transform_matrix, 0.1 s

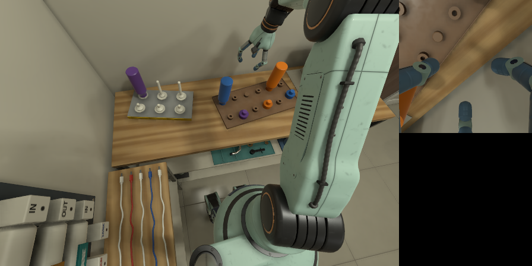R 557 -172 1006, 10 11 -99, 96 25 13, 68, tips 0 -42 146, 36 21 146, -37 21 147. Base. Head -14 64. Camera 32 195 1507, 42 -11 -90, -25 -97 0
matrix: -0.256 0.961 0.104 0.557 0.963 0.245 0.111 -0.172 0.081 0.129 -0.988 1.006; gripper: 0.068; thumb: 0.000 -0.042 0.146; index: 0.036 0.021 0.146; middle: -0.037 0.021 0.147
base: 0.000 0.000 0.000
head: -0.251 1.119

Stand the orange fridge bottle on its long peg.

matrix: -0.289 0.954 0.086 0.548 0.955 0.281 0.091 -0.227 0.063 0.108 -0.992 1.004
